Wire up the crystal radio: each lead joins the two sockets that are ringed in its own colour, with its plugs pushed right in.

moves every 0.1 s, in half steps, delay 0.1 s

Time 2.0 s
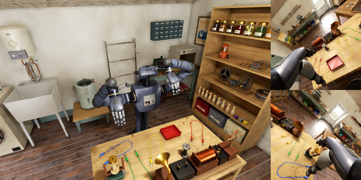C529 R470642417500600500535500406096t515488623i521606624m504606625r487607622l472604602e419651474 L562636486500600500465500594096t515512623i521394624m504394625r487393622l472396602e618616550

hold
R500498500 L500498500
R500490500e500492500 L500490500e500492500
R500482500e500482500 L500482500e500482500
R501474501e499474501 L500474500e500472500
R500466503e499466501 L500466503e500464500
R499458501e500460500 L500458503e500460500
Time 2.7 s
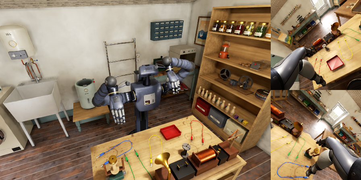C529 R470638417500600500535500406096t515488623i521606624m504606625r487607622l472604602e419648474 L562633486500600500465500594096t515512623i521394624m504394625r487393622l472396602e618612550

R500452500e504456499 L500452500e497458500
R500450500e504454499 L500452500e497458500
R500454500e503456500 L500454500e499458499
R500458500e500458500 L500458500e500460500
R500460500e500460500 L500460500e500460500
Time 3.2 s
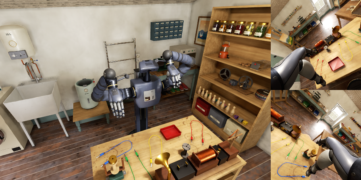C529 R470627417500600500535500406096t515488623i521606624m504606625r487607622l472604602e420636474 L562621487500600500465500593096t515512623i521394624m504394625r487393622l472396602e617601550

R501460501e500460500 L500460500e500460500
R503462500e500460500 L500462500e501460501
R500460500e500460500 L501460501e500460500
R500460500e500460500 L501460501e500460500
R500462500e500462500 L500462500e501460499
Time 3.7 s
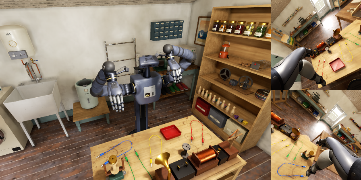C529 R470614417500600500535500406096t515488623i521606624m504606625r487607622l472604602e420624474 L562609487500600500465500594096t515512623i521394624m504394625r487393622l472396602e617590550

R500460500e500460500 L500460500e500460500
R500460500e500460500 L500460500e500460500
R501460501e500460500 L500462500e500460500
R501460501e500460500 L500460500e500460500
R500460500e500460500 L501460501e500460500
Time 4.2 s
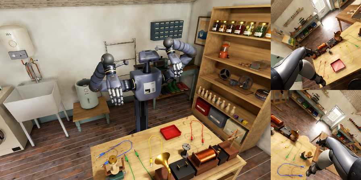C529 R470603417500600500535500406096t515488623i521606624m504606625r487607622l472604602e420613474 L562598486500600500465500594096t515512623i521394624m504394625r487393622l472396602e617579550

R500458500e500460500 L501458501e500460500
R500462500e500462500 L500460500e500460500
R500462500e500462500 L500462500e500460500
R500460500e500460500 L500462500e500460500
R500460500e500460500 L500460500e500460500
